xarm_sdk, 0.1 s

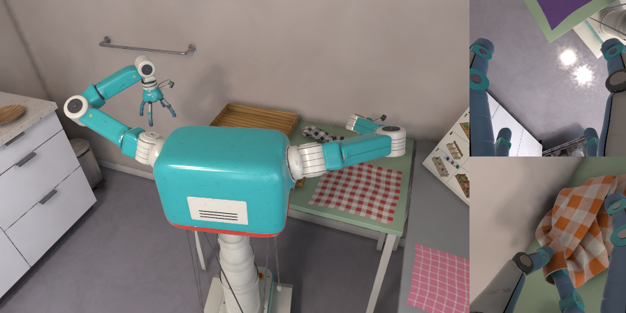R 613 -549 92, 69 -45 -58, -49 30 -82, 0, tips 0 -2 124, 75 0 122, 0 6 126, -75 0 122. L 310 358 329, 0 0 -100, 0 -100 0, 126, tips 0 73 123, 73 0 123, 0 -73 123, -73 0 123. Base. Camera -859 -282 1095, 75 21 -62, 20 -98 -9
right.set_servo_cartesian([612.8, -549.5, 92.5, -125.1, -0.7, -122.5])
right.set_gripper_position(0)
right.move_thumb(0.0, -1.9, 124.2)
right.move_index(75.1, 0.0, 121.6)
right.move_middle(0.0, 5.8, 126.5)
right.move_ring(-75.2, 0.0, 121.5)
left.set_servo_cartesian([310.2, 357.5, 328.8, -180.0, 0.0, 0.0])
left.set_gripper_position(850)
left.move_thumb(0.0, 72.7, 123.1)
left.move_index(72.8, 0.0, 123.1)
left.move_middle(0.0, -72.8, 123.1)
left.move_ring(-72.8, 0.0, 123.1)
base.move(0.0, 0.0, 0.0)

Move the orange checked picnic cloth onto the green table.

right.set_servo_cartesian([613.3, -540.3, 72.0, -125.1, -0.7, -122.5])
right.move_thumb(0.0, 32.8, 90.9)
right.move_index(74.9, 0.0, 121.7)
right.move_middle(0.0, -40.6, 72.3)
right.move_ring(-74.9, 0.0, 121.7)
left.set_servo_cartesian([310.1, 357.5, 328.8, -180.0, 0.0, 0.0])
base.move(-0.2, 0.0, 0.0)
